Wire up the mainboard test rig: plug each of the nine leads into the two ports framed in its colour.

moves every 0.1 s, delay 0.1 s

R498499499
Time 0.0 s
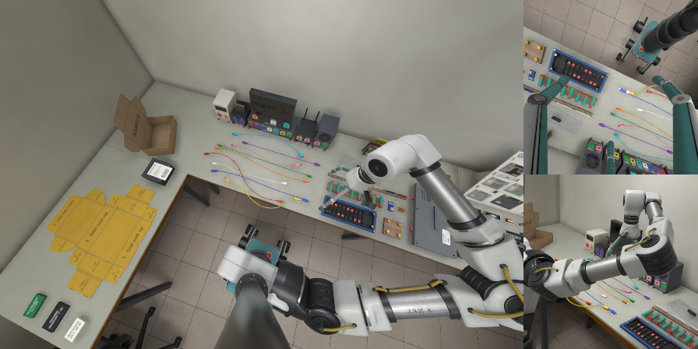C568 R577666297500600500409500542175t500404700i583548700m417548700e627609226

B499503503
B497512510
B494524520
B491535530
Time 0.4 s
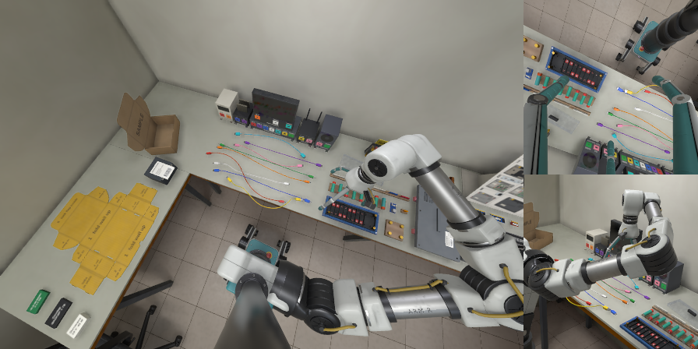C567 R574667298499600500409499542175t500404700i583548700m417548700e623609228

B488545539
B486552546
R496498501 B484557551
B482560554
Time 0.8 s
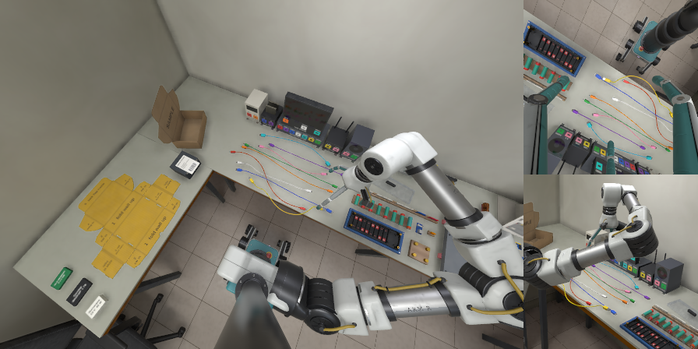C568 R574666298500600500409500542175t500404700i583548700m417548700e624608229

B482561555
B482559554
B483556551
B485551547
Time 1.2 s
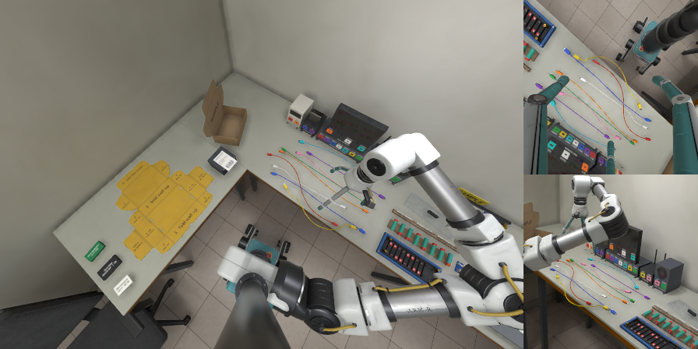C568 R576666297500600500409500542175t500404700i583548700m417548700e628609226

B487544540
B490536532
B493526523
B497514512
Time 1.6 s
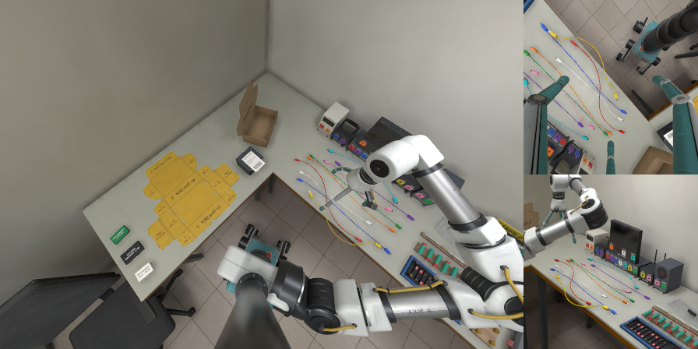C568 R579666296500600500409500542175t500404700i583548700m417548700e631610224

hold
hold
hold
hold
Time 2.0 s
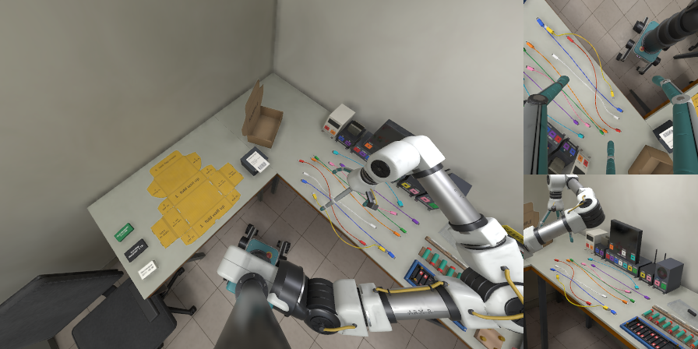C568 R578667296500600500409500542175t500404700i583548700m417548700e628610225

hold
hold
hold
hold
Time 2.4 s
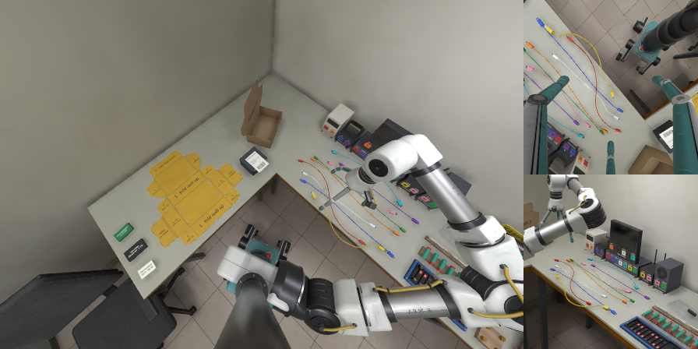C568 R577666297500600500409500542175t500404700i583548700m417548700e627609226

hold
hold
hold
R498500501501498500500
R499503505502495501500
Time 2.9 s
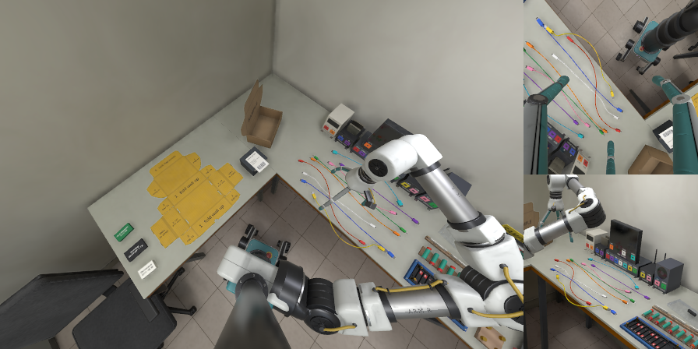C568 R577666297500600500409500542175t500404700i583548700m417548700e627610226

R499506510504490501500
R500510515505485501500e507516503
R500513520507480502500e509521504
R501516524509476502500e511527504
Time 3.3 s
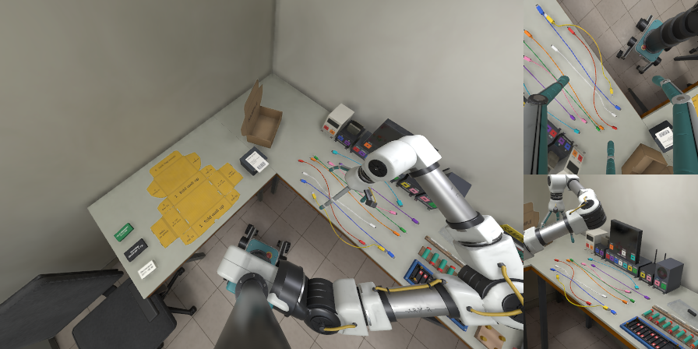C568 R577669301498600504405497530175t500404700i583548700m417548700e629613227

R502518528512472501500e511528502
R504520532514469500500e512532501
R505521535516466498500e512534500
R507522537518464497500e512538498
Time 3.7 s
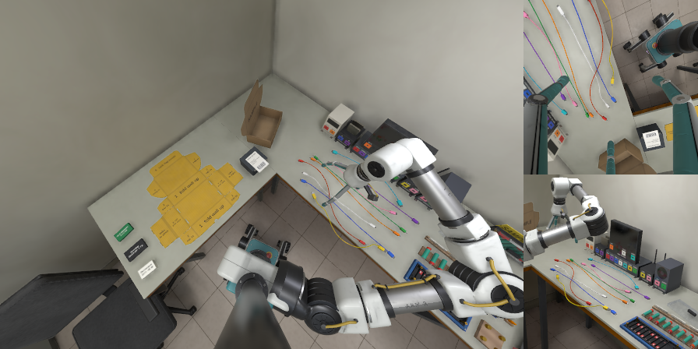C568 R578675311494599516400494498175t500404700i583548700m417548700e632623229

R510522537519463494500
R513521537521463492500
R516520537522463489500e510543491
R518520535522463486500e510547490
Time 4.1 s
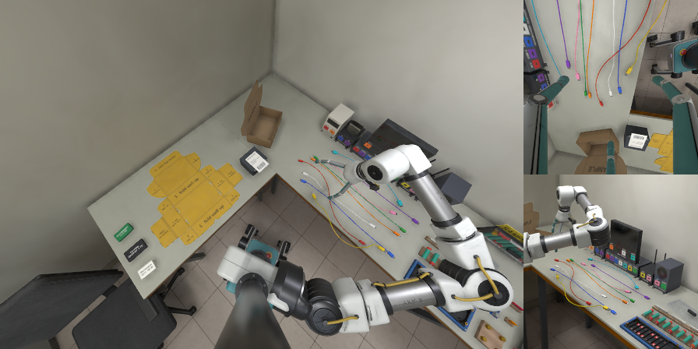C568 R581682325489594533410505457175t500404700i583548700m417548700e635633227

R522520533521464483500e508546490
R525518530521466481500e506539485
R526516526520469479500e505535483
R527515523519472477500e504533482
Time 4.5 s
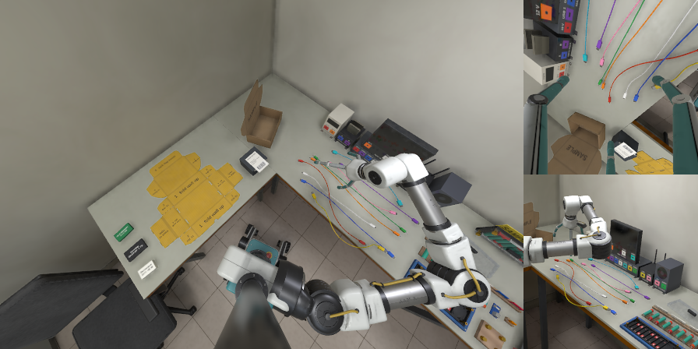C568 R589689337489586550437533430175t500404700i583548700m417548700e637647224

R527513520517474477500e503529482
R527511516515477477500e502525482
R525510513513480478500e501522483
R523509510511483479500e501518483
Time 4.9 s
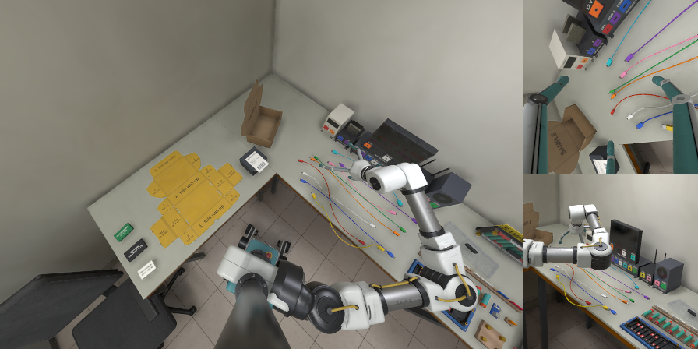C568 R598693345493578563471558424175t500404700i583548700m417548700e638656219

R519507507509486482500e500515486
R515505505507489485500e500511488
R511503503505493489500e500509491
R507501502503496493500
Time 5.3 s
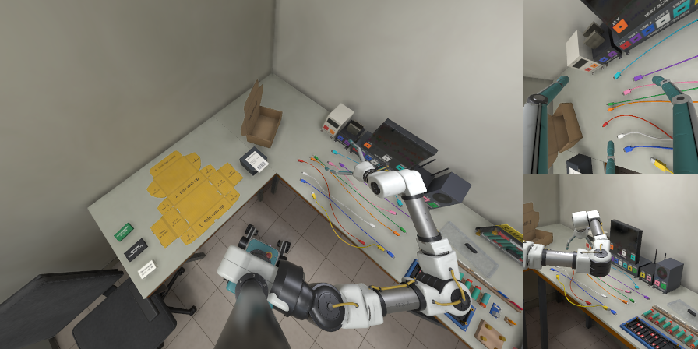C568 R605695348498572569495569428175t500404700i583548700m417548700e638660216

R503500500502498496500
R500499500
hold
hold
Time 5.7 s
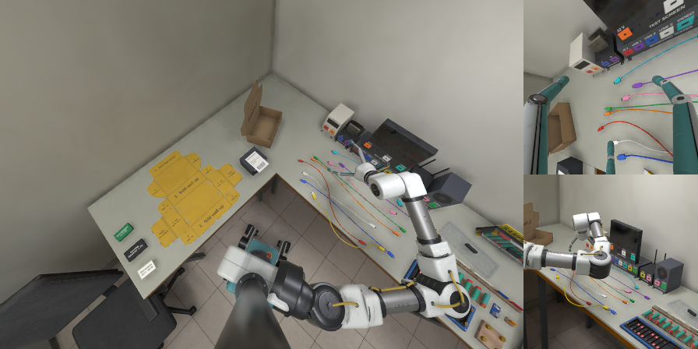C568 R607695348499571571501571429175t500404700i583548700m417548700e638660215

hold
hold
R497498499
R496497499
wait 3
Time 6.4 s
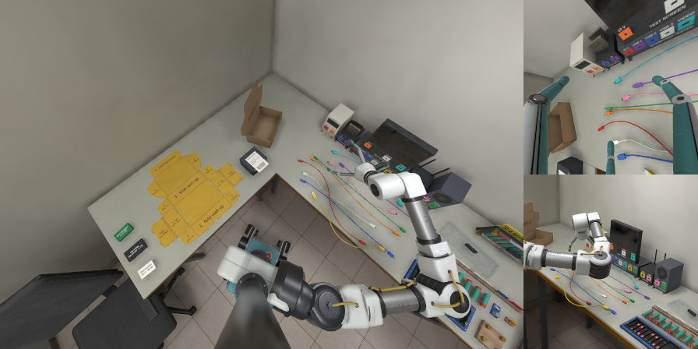C568 R606695348499571571500571429175t500404700i583548700m417548700e638660215

R498499500
R498503500e499514501
R499511501499500500500e499533504
R499519500e498549507
R500520500e498553507
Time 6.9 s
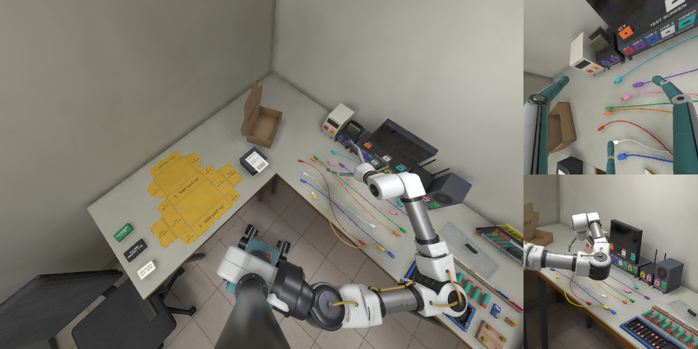C568 R606696347499571571501571429175t500404700i583548700m417548700e637667216

Re497547507
R499502498501500499500
hold
R498498499
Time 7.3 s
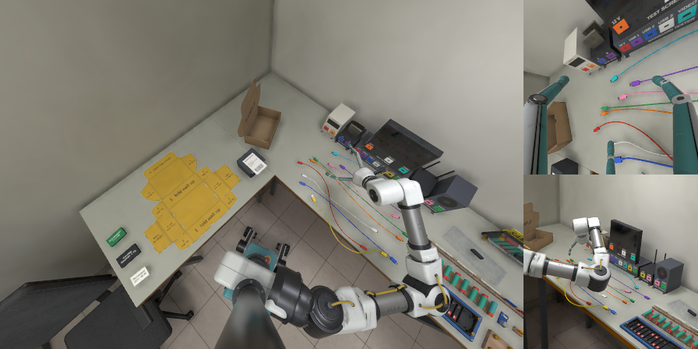C568 R603695342499571570501570429175t500404700i583548700m417548700e634673212

hold
hold
hold
R502503502499501500500t500503500i497499500m503499500
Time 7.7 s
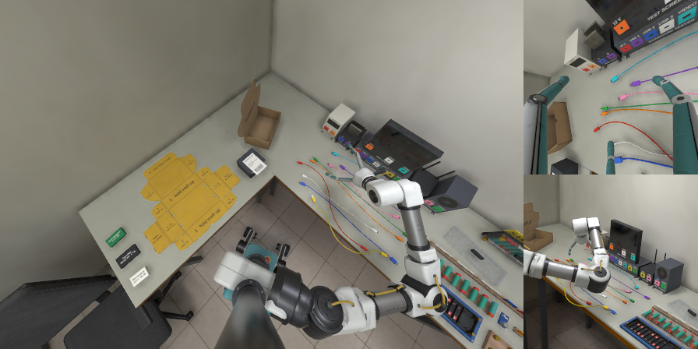C568 R603695342499571571501571429175t500404700i583548700m417548700e634673213

R506507505498502501500t500505500i496498500m504498500
R510512509497503501500t500505500i496498500m504498500
R513515512497504501500t500505500i496498500m504498500
R516518514495506501500t500505500i496498500m504498500
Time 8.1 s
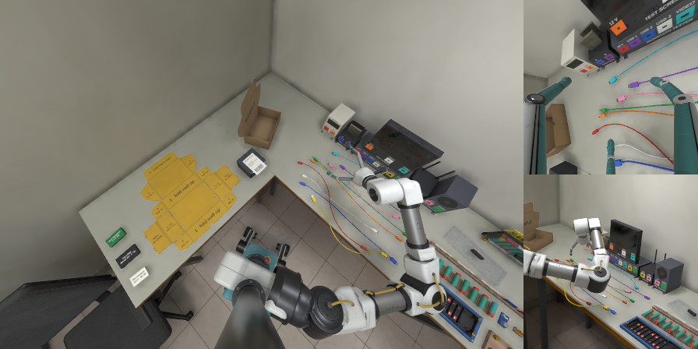C568 R606698344500572569499569428168t500410700i578546700m422546700e633674215

R518521516494508501500t500504500i497498500m503498500
R521524518493510501500t500504500i497498500m503498500
R522527520492511501500t500504500i497498500m503498500
R523527521491511500500t500504500i497498500m503498500
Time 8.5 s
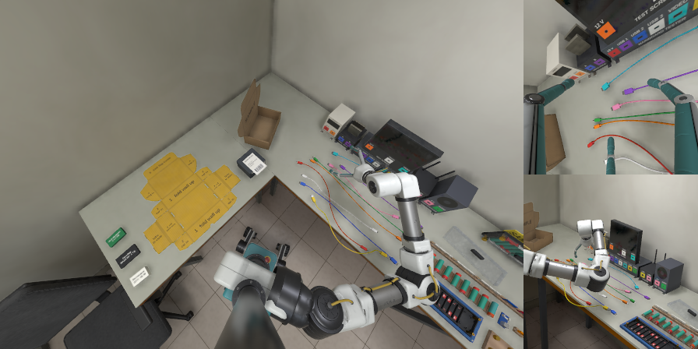C568 R613705349505577564491564424156t500416700i573543700m427543700e632677222

R523526520492511500500t500504500i497498500m503498500
R521524518493510500500t500504500i497498500m503498500
R519521516494509500500t500504500i497498500m503498500
R516519514495507500500t500504500i497498500m503498500
